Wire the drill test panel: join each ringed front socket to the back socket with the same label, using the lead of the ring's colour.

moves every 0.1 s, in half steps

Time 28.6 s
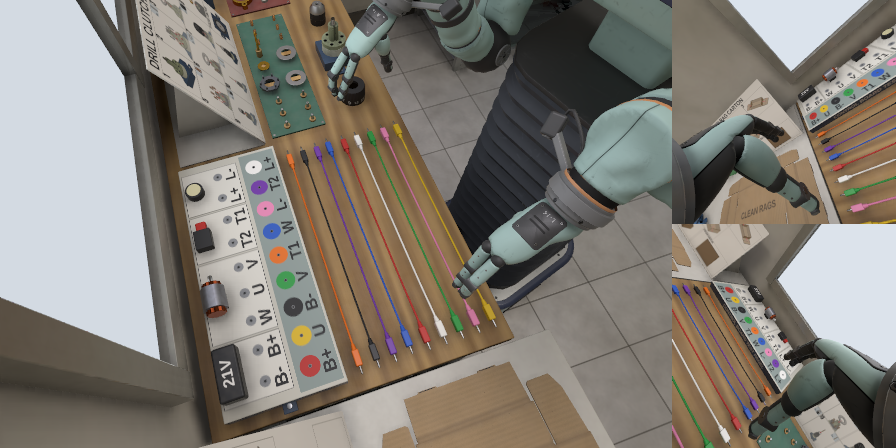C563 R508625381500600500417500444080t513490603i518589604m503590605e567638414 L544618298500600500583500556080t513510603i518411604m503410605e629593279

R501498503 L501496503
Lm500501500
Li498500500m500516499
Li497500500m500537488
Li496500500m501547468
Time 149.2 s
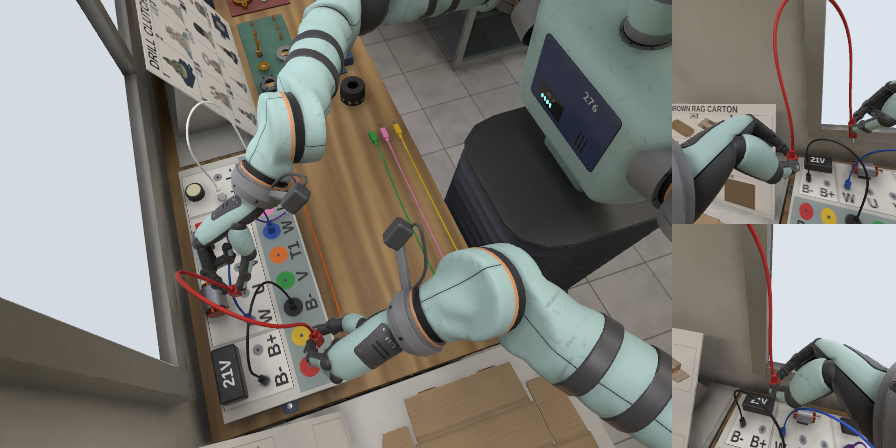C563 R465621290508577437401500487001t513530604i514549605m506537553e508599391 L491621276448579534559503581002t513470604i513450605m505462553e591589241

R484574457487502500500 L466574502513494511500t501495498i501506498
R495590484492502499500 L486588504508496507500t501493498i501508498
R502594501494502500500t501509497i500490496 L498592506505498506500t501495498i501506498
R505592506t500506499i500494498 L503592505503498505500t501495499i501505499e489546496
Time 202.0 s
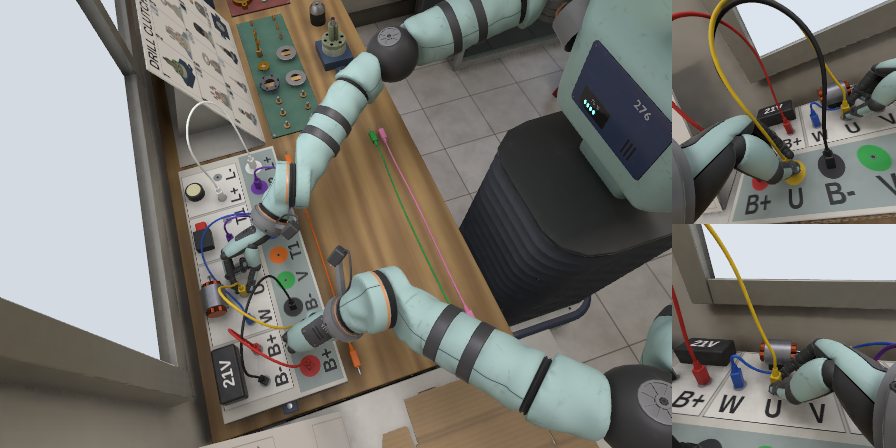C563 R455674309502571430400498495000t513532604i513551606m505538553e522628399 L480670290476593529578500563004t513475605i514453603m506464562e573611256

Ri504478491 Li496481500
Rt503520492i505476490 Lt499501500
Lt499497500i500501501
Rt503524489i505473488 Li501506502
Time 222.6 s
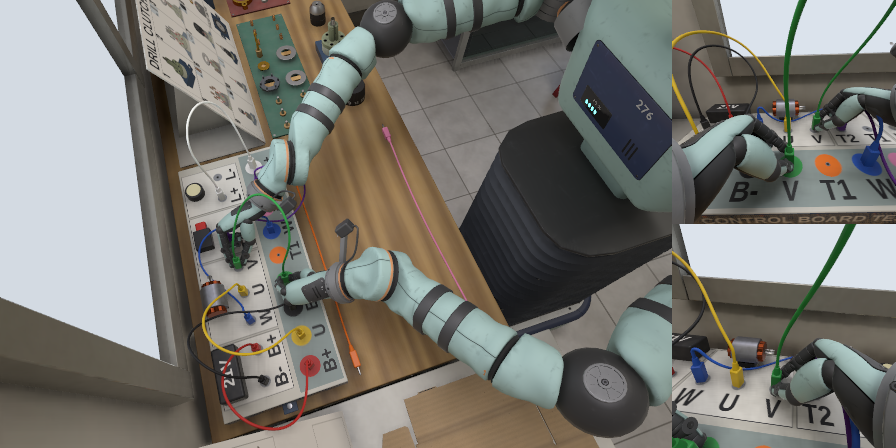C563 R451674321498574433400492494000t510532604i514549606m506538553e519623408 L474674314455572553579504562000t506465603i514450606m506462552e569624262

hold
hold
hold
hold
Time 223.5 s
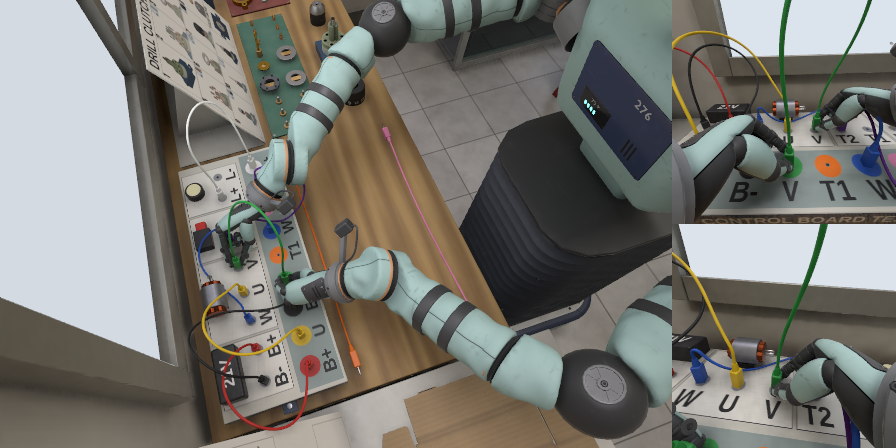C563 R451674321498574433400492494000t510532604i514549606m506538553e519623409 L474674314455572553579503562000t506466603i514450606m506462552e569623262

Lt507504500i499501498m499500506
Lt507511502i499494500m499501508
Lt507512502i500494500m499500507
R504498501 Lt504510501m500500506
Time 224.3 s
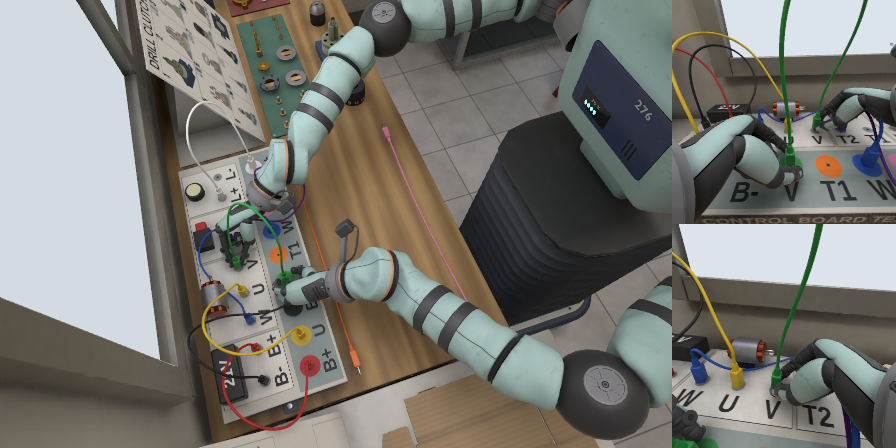C563 R451674321498574433400492494000t510531604i514549606m506538552e519623409 L474674313455572553578504562011t513478605i513444606m505464565e569623262

Rt505520492i504477490 L502496501
Rt505519493i504478491 L502494501497504497500
Rm500500501 L501490498491510495500m500500499e490470505
Rt505524490i505474488 L501486498488516492500
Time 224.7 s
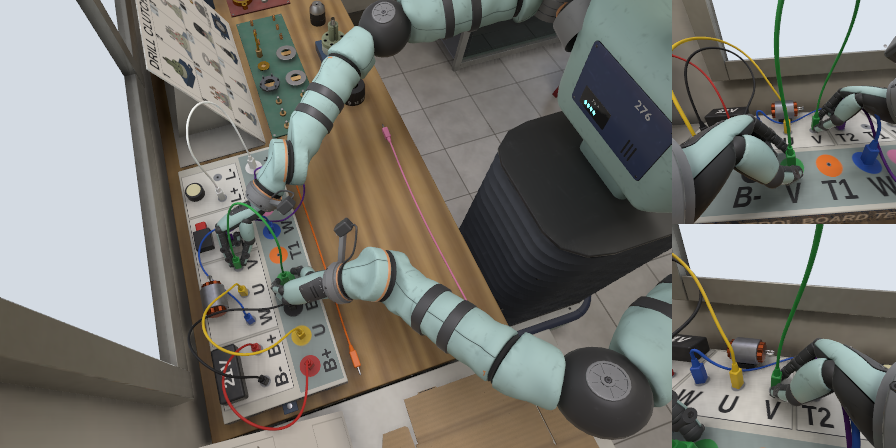C563 R451674321498574433400492494000t510530605i513548606m506538552e519623409 L474673313460576551582504558011t513478605i513444606m505464564e568620262

Rt505522491i505476489 L500482500485522489500
Rt505526489i505473487 L501480498481524488500m500500499
Rt506529486i506470484 L501480498481524488500m500500499
Rt506532484i507467481 L500482500481524488500m500500499
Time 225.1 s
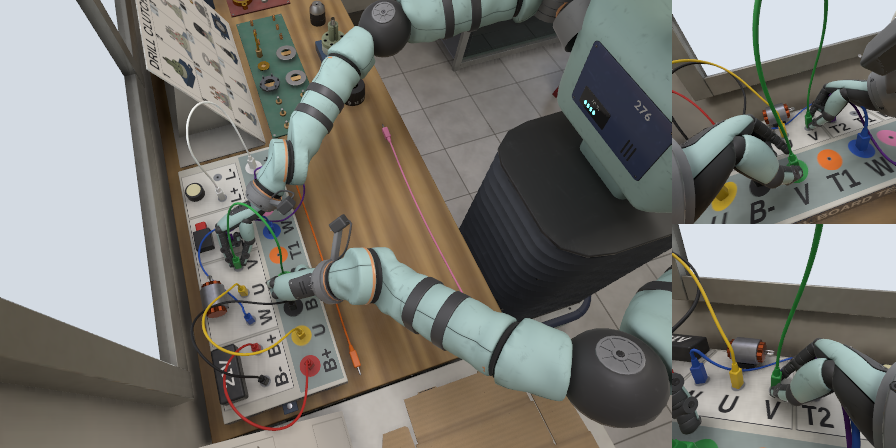C563 R451674321498574433400492494000t510531605i514548606m506538553e519623409 L474670312476585546591503541011t513478605i513444606m505464563e566609265

Rt507535480i508464477 L499486504480524490500
Rt508538478i509461474 L499490504480522490500
L499492504484518491500
L501492504489512494500e490492520
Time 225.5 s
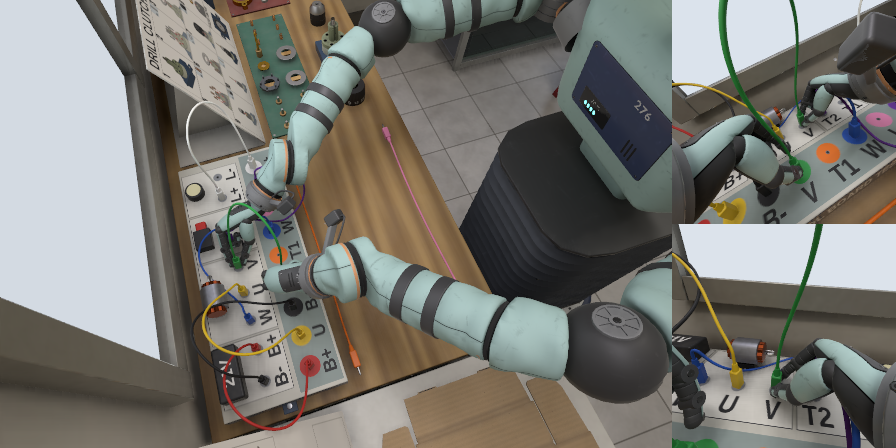C563 R451674321498574433400492494000t510531604i513548606m506538553e519623409 L473668313489592537596501527011t513478605i513444606m505464563e563603269

Ri509461474 L503496503495508496500e494496513
hold
hold
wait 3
L502498501t500495500i500506500
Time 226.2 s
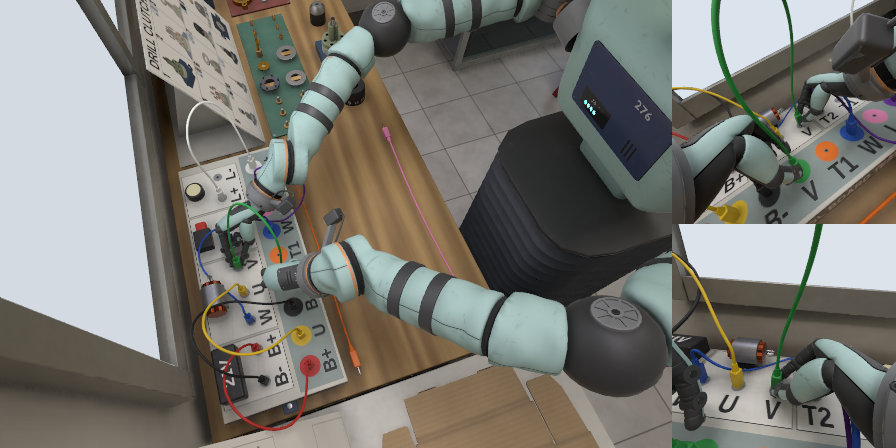C563 R451674321498574433400492494000t510531604i513548606m506538553e519623409 L473668313491593536597500524011t513477605i513444606m505464563e563601271

L500500500
L499502502t500495500i500506500
L499500502t500495500i501506500
Lt500495500i501506500
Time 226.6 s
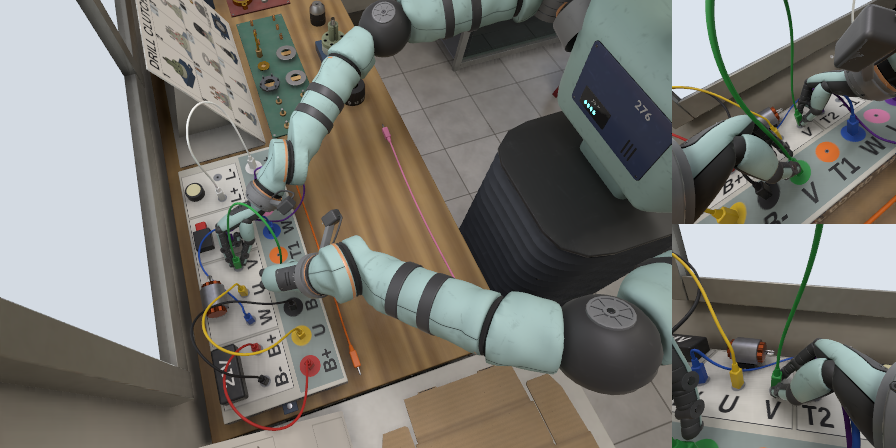C563 R451674321498574433400492494000t510531605i513548606m506538553e519623409 L473669313491593536597500524001t513471605i513452606m505464563e562602271

Lt500495500i501506500
Lt500497499i500504499
Lt501491497i502510496m500500498
Lt502485494i503515493m500500497
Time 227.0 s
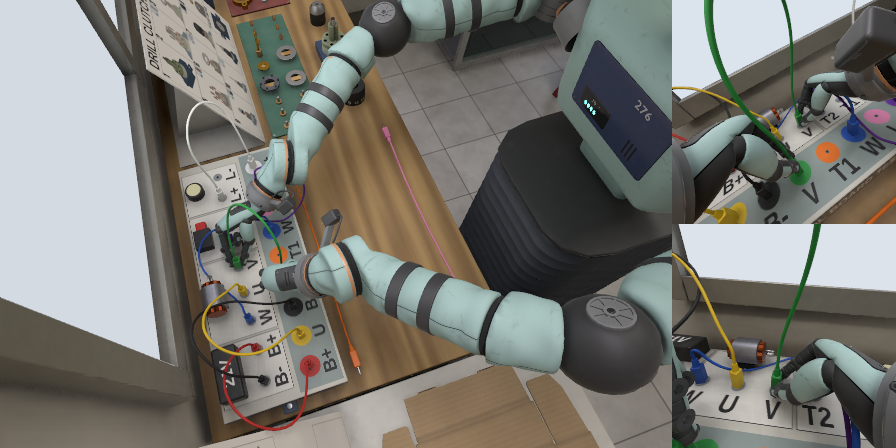C563 R451674321498574433400492494000t510531605i513548606m506538553e519623409 L472669313491593536597500524000t513470605i514456606m505464562e562602271

Lt502480493i503518492
L504498501m500500497
Lt502485495i500512495m500500497
Lt502485494i501511494
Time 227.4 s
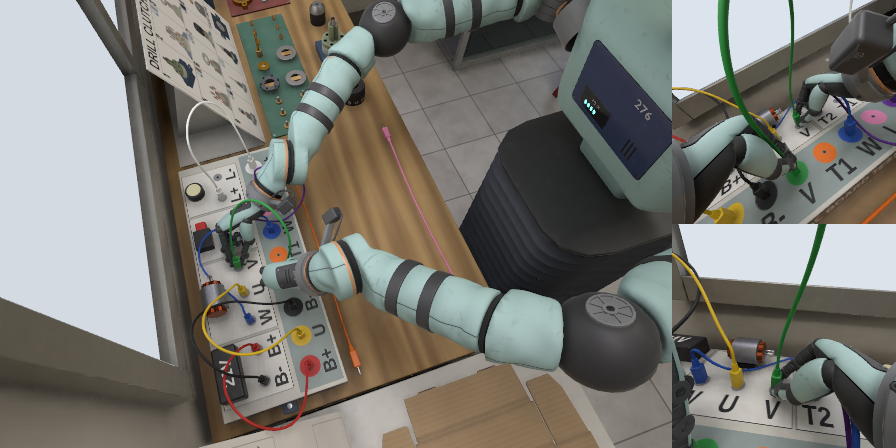C563 R451674321498574432400492494000t510531604i514548606m506538553e519623408 L473668314491593537597500524000t511466604i515462604m505463558e562602271

Lm500500497
Lt504484494
Lm500500497
hold
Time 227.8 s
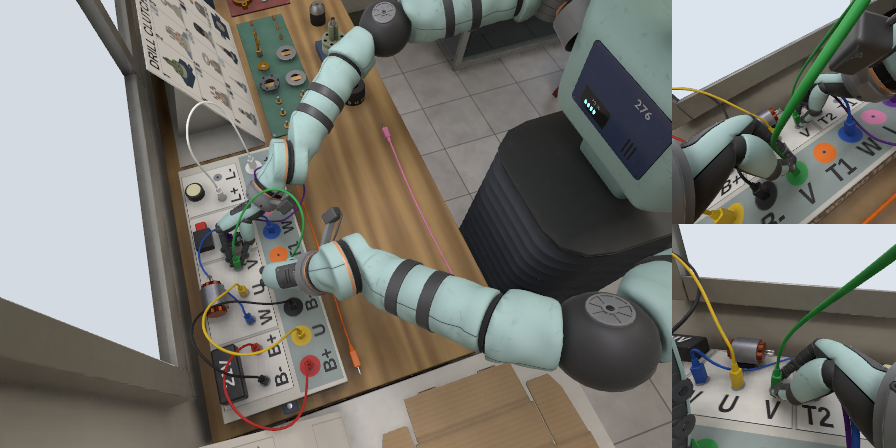C563 R451674321498574433400492494000t510531604i514548606m506538553e519623408 L473668314491593537597500524000t509467604i515463603m505463555e562602272

L502500494t506480492i503514493m500500498
Lt506479491i503515492m500499498
R504498501 L502506494
L502514494
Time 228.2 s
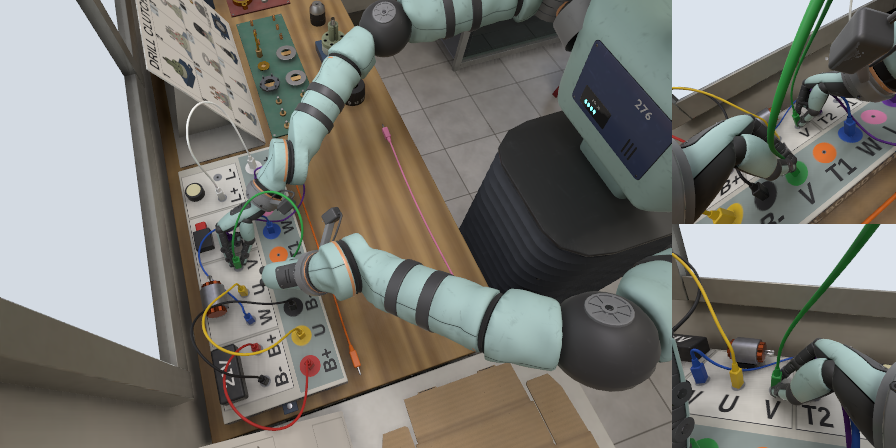C563 R451674321498574433400492494000t510531604i513548606m506538553e519623408 L473669314491593537597500524000t509467604i515464603m505463553e562602272

L501524496
L501532496
L501534496t506479491
L500524494t505484494i501507496
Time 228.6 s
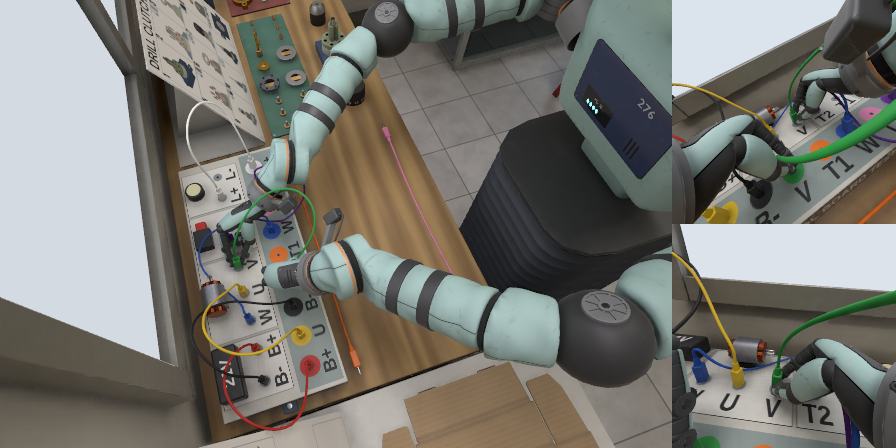C563 R451674321498574432401492494000t510533604i513550607m506538553e519623408 L473671315490593537597500524000t508467604i516468601m505462553e561604272

L499510489m500500501
L500500487t507483494i501504498
L500496487t507482493i501504498
Lt507481493i501506497
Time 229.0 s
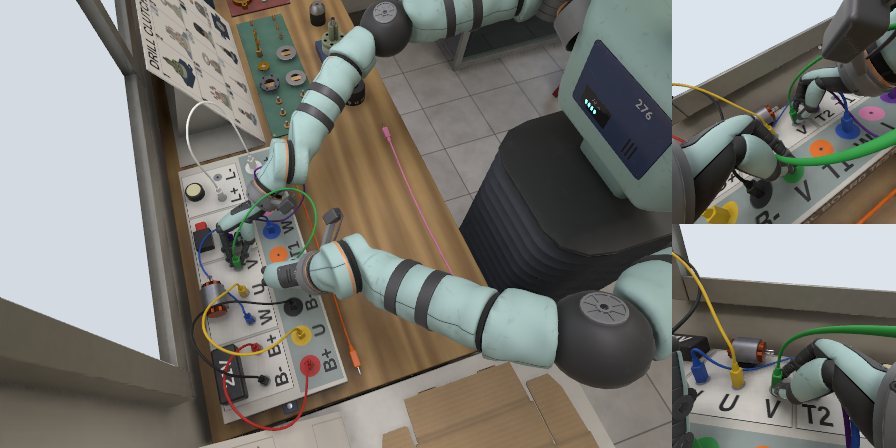C563 R451674321498574433400492494000t510532604i513549607m506538553e519623408 L473671315491593536597500524000t507467604i516468601m505462553e561604272

Lt507477492i502510495
Lt507476491i502510494
Lt507475490i502512493
Lm500500499
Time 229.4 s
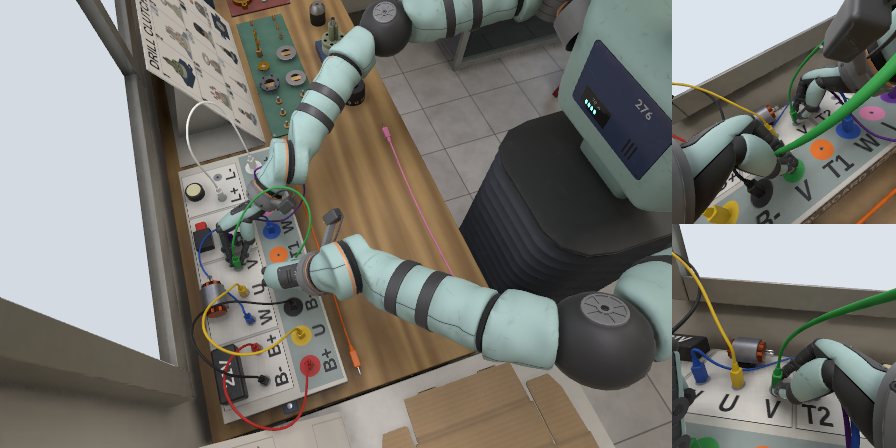C563 R451674321498574433400492494000t510532604i513549607m506538553e519623408 L473671315491593537597500524000t508467604i516469601m505462553e562604272

hold
Lt507475490
hold
Lt507477491i502510494
Lt506487495i500499500m500501503
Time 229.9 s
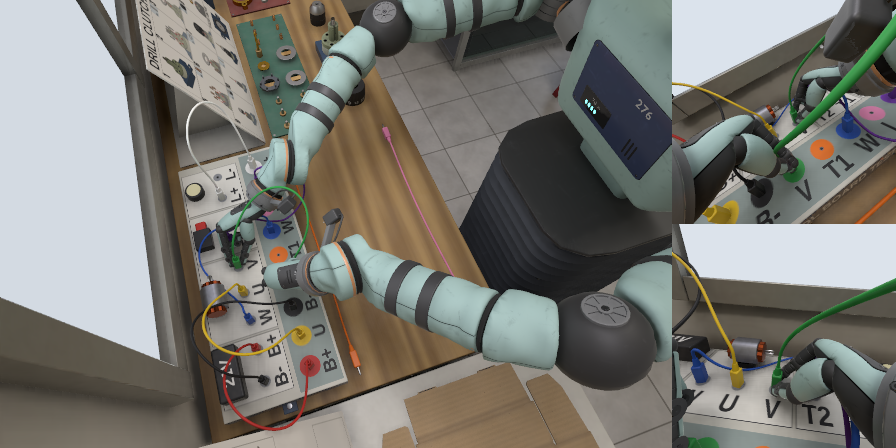C563 R451674321498574433400492494000t510532604i513549607m506538553e519623408 L473671315491593537597500524000t508467605i516469601m505463553e562604272

Lt505503499i497483504m500502506
Lt505510500i497476504m500500506
Lt505510500i496473504m500500505
Lt505508501i495469506m500499505
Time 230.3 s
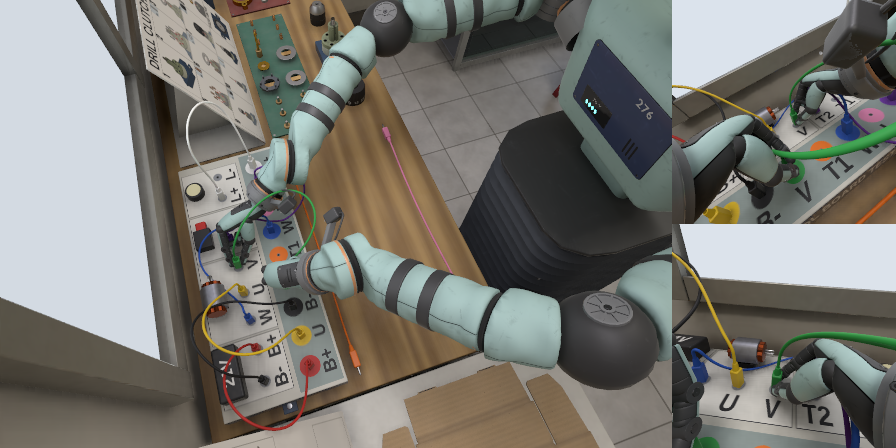C563 R451674321498574433400492494000t510533604i513549607m506538553e519623408 L473670314490593536597501524002t511475604i515458601m505464560e562603272

Li495468505m500500504
Lt501501500i496474503
Li499492501
Li501507501
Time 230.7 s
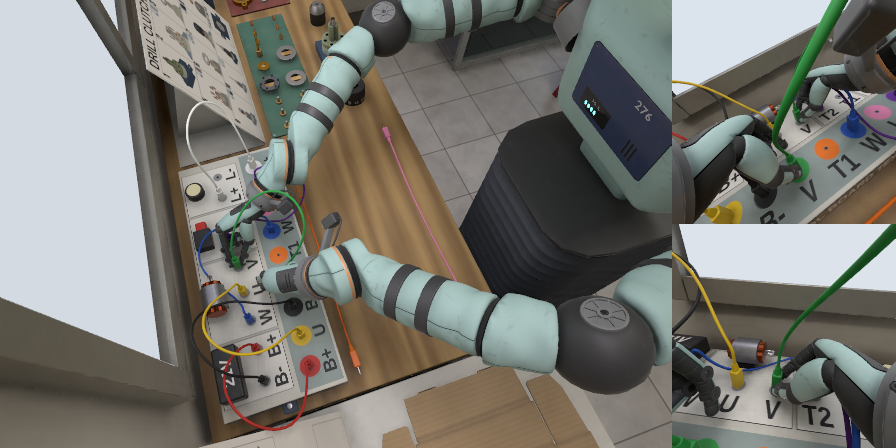C563 R451674321498574433400492494000t510532604i513549607m506538553e519623409 L472671313491593536597500524016t513477604i511433605m505464563e562604272

Li501511501
Li501509500
L504496499504498501500
L506494495513496504500
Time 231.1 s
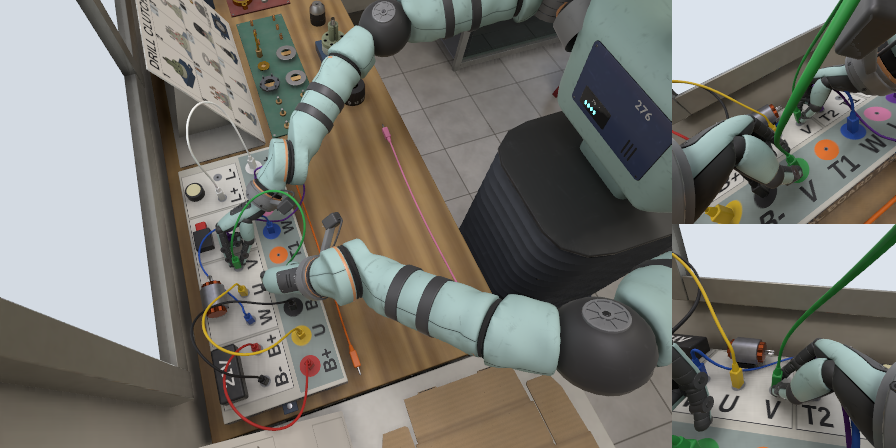C563 R451674321498574433400492494000t510532604i513549607m506538553e519623409 L473670313490592539597500525011t513477604i513444605m505464563e562604271

L508494494525492508500
L509496492531492510500
L509500492532492510500
L507504498531490510500
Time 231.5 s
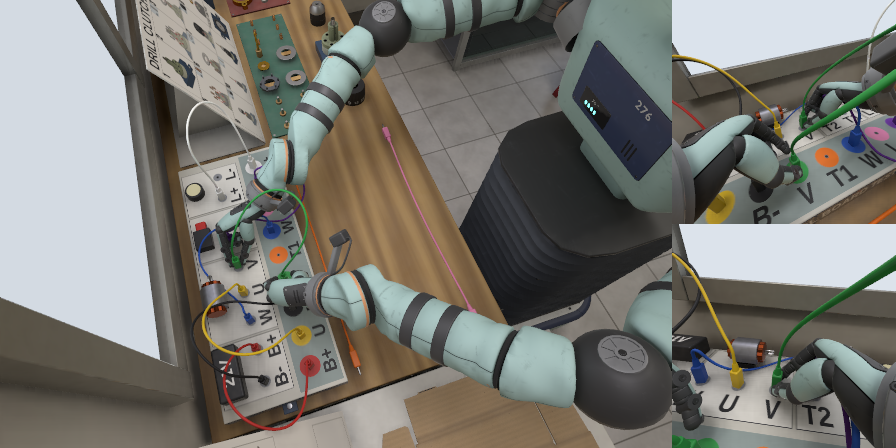C563 R451674321498574433400492494000t510532604i513549607m506538553e519623409 L473670312480580557595501532011t513477604i513444605m505464563e566608264

L506506502527492508500
L503506503519494506500
L503504503511496506500
hold
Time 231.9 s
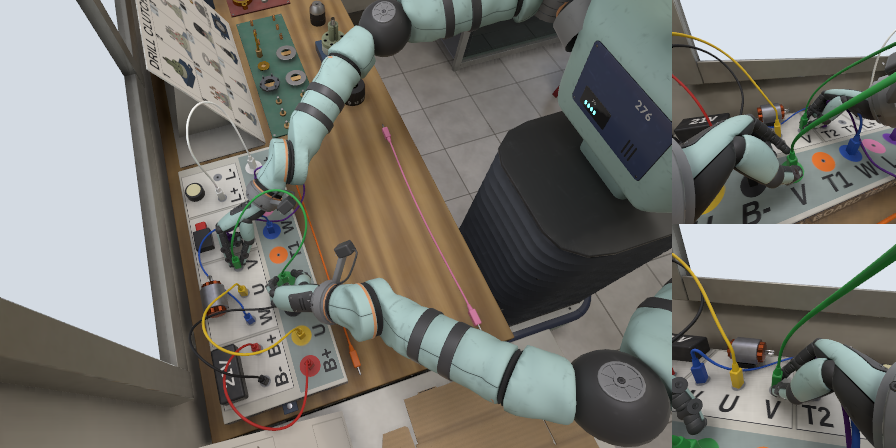C563 R451674321498574433400492494000t510532604i513549607m506538553e519623409 L473671312474571566593501536011t513477604i513444605m505464563e569616261

L503498503502500501500
L503498503
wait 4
L503498503
hold
hold
hold
Rt507530484i507466480m500499501
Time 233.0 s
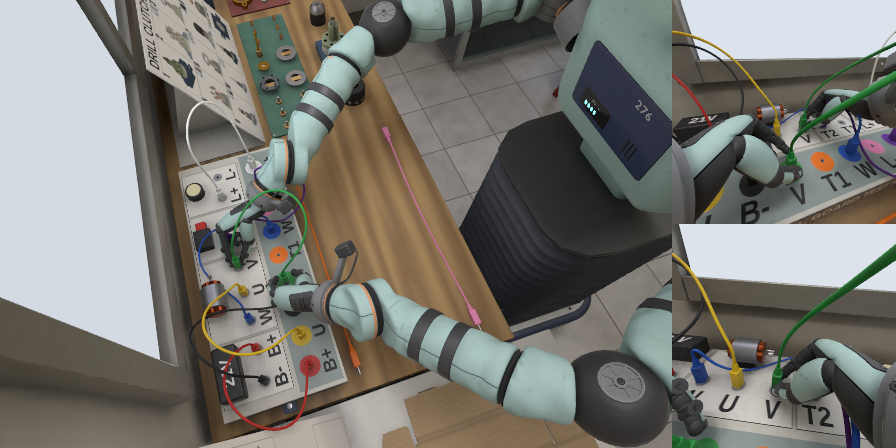C563 R451674321498574433400492494000t510532604i513549607m506538553e519623409 L474671313475571566593500536011t513477604i513444605m505464563e569616261

Rt504512495i502485493m500497504
Rt503494500i500503498m500499508
Rt503491500i499507499m500500505
Rt503491500i500508499m500500503
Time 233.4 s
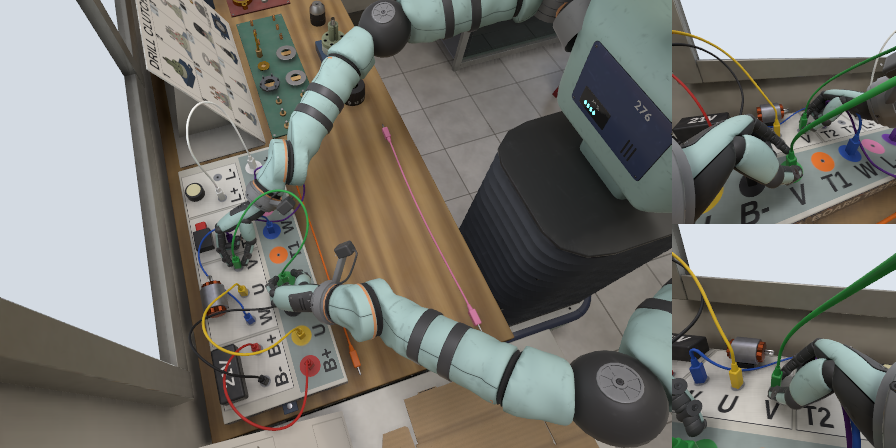C563 R451674321498574433400492494006t512525604i513553605m506536559e519623409 L473671313475571566593500536011t513477604i513444605m505464563e569616260

Rt502493500m500500502
Rt501498500i500502500
Rt500501500m500500502
hold
Rt499501500i500499500
R506496502
hold
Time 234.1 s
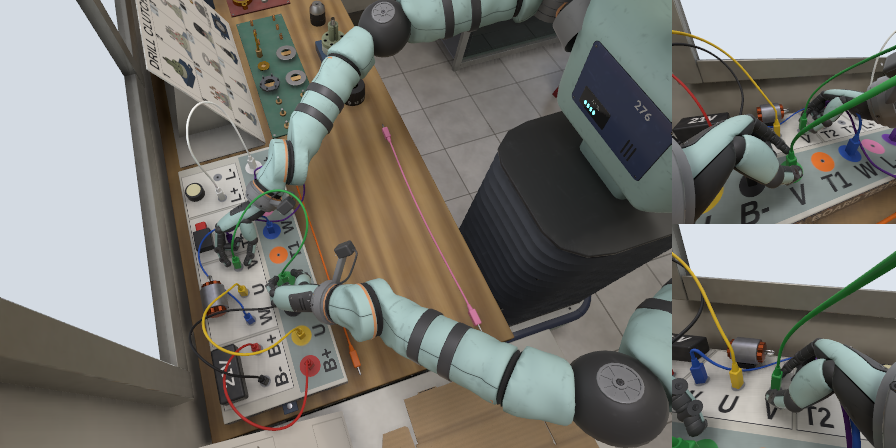C563 R451674321498574433400492494011t513523604i513556605m506536562e519623409 L473671313475571566593500536011t513477604i513444605m505464563e569616260

R504490501504496499500 L507492498
R503480503513490498500 L508486494
R503472503520488498500 L510478488
R503472503523486499500 L513472485e502466494
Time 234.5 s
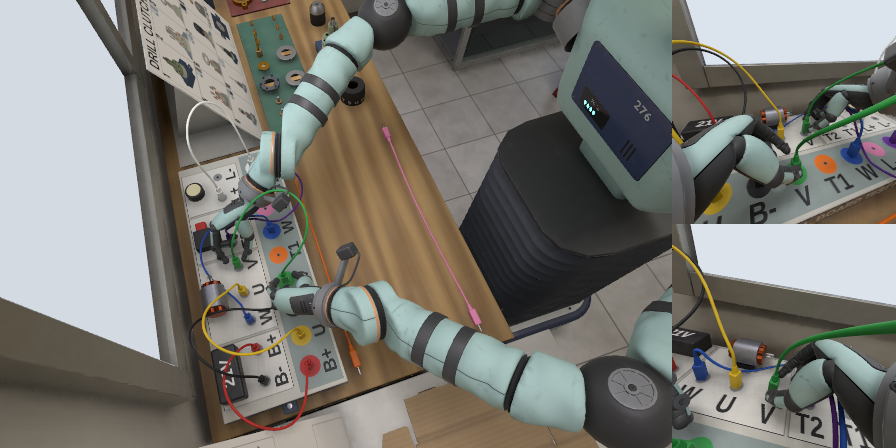C563 R450670322503581441401494486011t513523604i513556605m506536562e519617406 L474668310475571566593500536011t513477604i513444605m505464563e570614259

R504476499523484499500 L522456484496502499500e508450488
R505480497521484498500 L531438482490504497500e518436483
R507486498518488497500 L541426484484506497500e522424484
R507490498511492497500 L547422490482508496500e528422486
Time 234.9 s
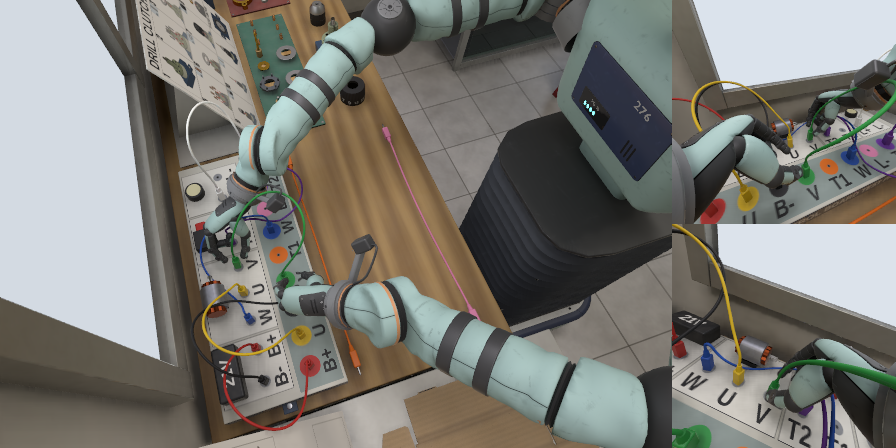C563 R451668321510589455403499476011t513523604i513556605m506536562e520615401 L481655306477576560594502533011t513477604i513444605m505464563e575601254

R506492502506494500500 L540438494485506495500
R506494502504496499500 L526458498489504496500
L515478500
L508492502498502499500
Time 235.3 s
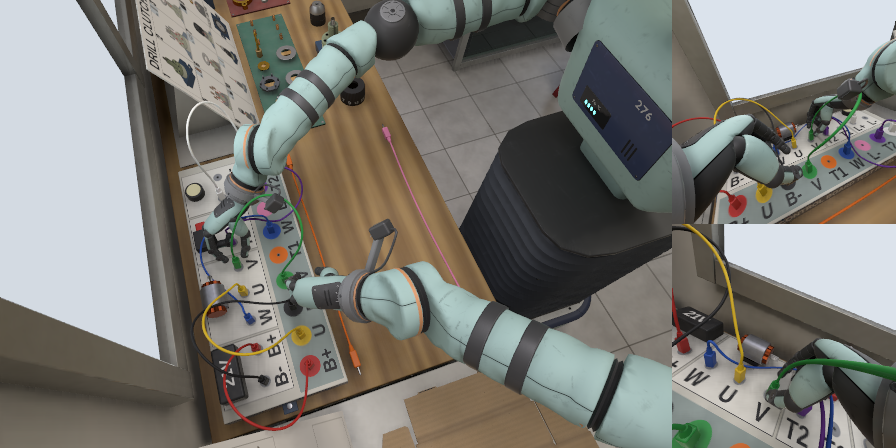C563 R451667321512590458404500473011t513523604i513556605m506536562e520615399 L486647305480581556595502530011t513477604i513444605m505464563e579591253

L503496503
hold
hold
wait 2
R502498501t500504500i500497500
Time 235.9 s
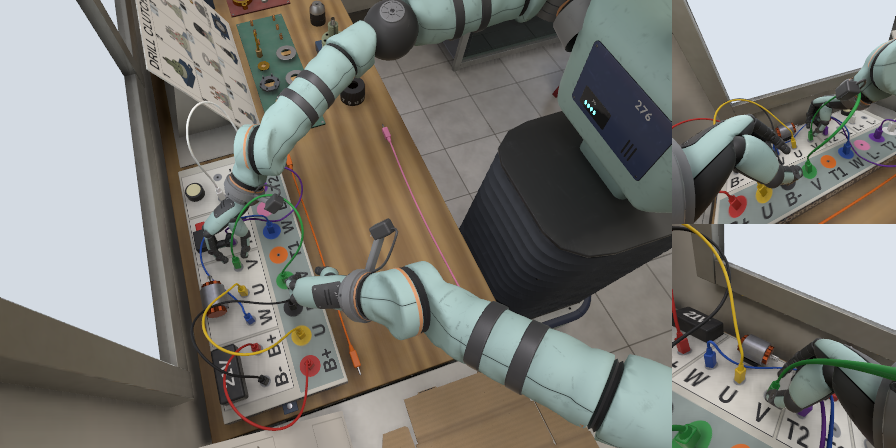C563 R451667321512590458404500473011t513523604i513556605m506536562e520615399 L486647305481581556595503530011t513477604i513444605m505464563e579591253

Rt500505500i500496500
R503498503
Rt500505500i500496500
Rt500504500i500496500
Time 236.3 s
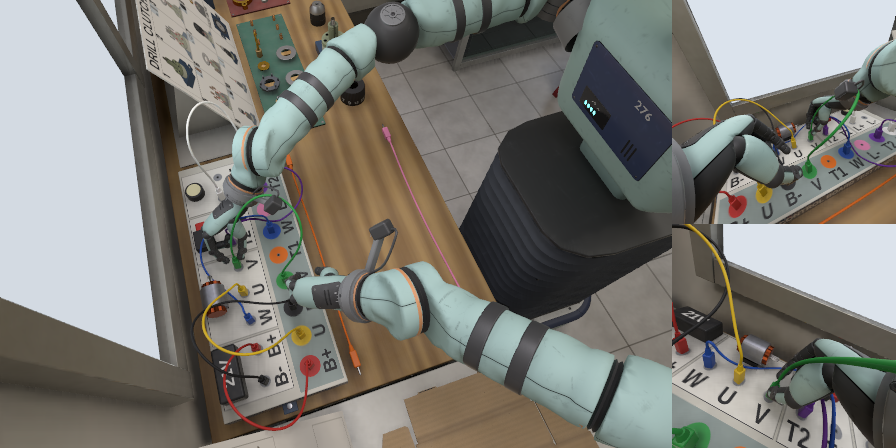C563 R450668321512590457404500473004t513528605i513552605m506536562e521616398 L486647305481581556595502530011t513477604i513444605m505464563e579591253

Rt500504500i500496500
Rt500505500i501496500
Rt500505500i501496500
Rt500502500i500499500
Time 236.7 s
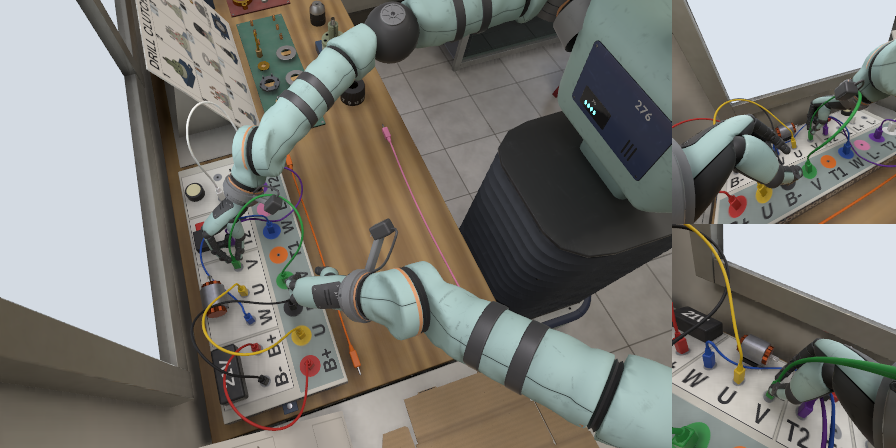C563 R450668321512590457404500473000t513531605i514549606m506536562e521616398 L486647305481581556595503530011t513477604i513444605m505464563e579591253

Rt501509497i501492497m499501499
Rt501516494i502485494m500500498
R506498502t502522490i504478490m500500497
R506500502t502522490i504478490
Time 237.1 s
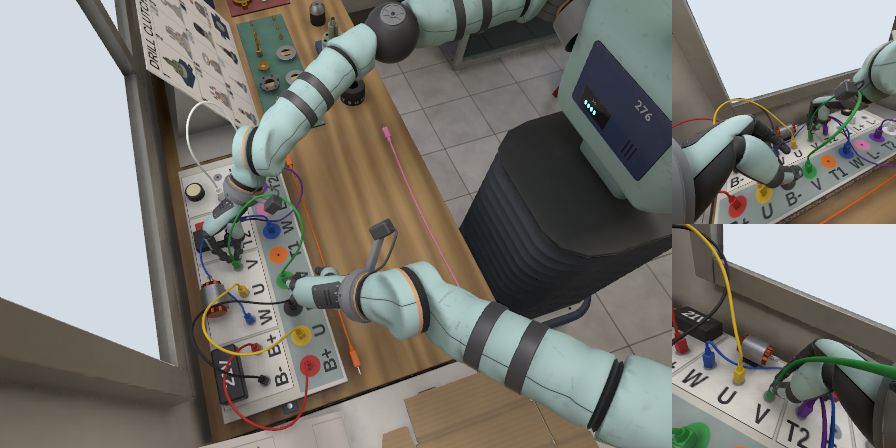C563 R450668321512590457404500473000t513533605i513547605m505536560e521616398 L486647305481581556595503530011t513477604i513444605m505464563e579591253

R508510502m500500497
R510520503
R511532504502500501500m500500497
R510540501
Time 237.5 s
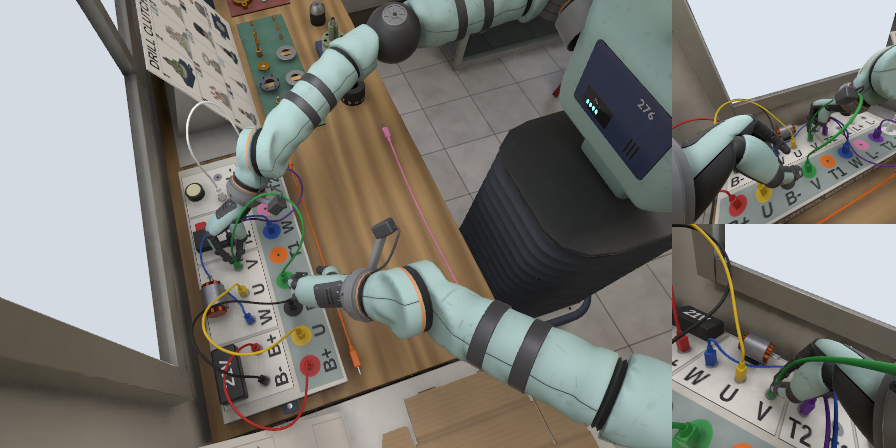C563 R451669321511590457404499473000t513534604i515547605m506536557e521617398 L487647305480581556595503530011t513477604i513444605m505464563e579591253

R506530502
R504522501m500500498
R502514501
R499508502
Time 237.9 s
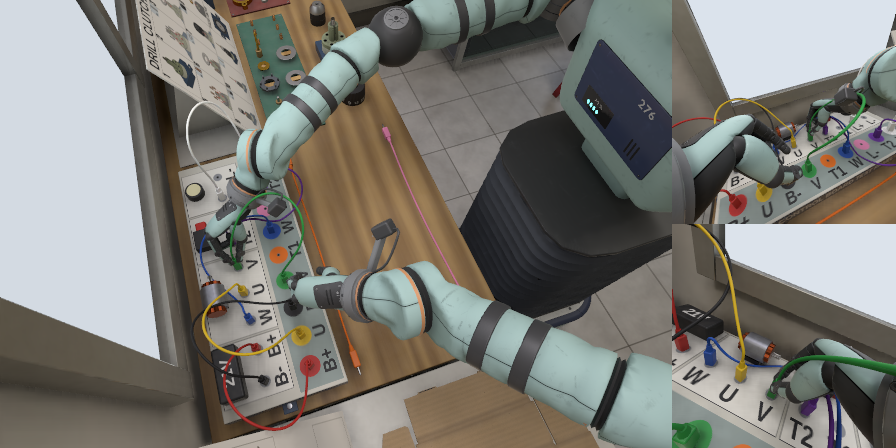C563 R451669321511590457404499473000t512534604i515546605m506536555e521618397 L486647305480581556595503530011t513477604i513444605m505464563e579592253

R501508503m500501498
hold
hold
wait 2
Rt502515494i502486494m500500502
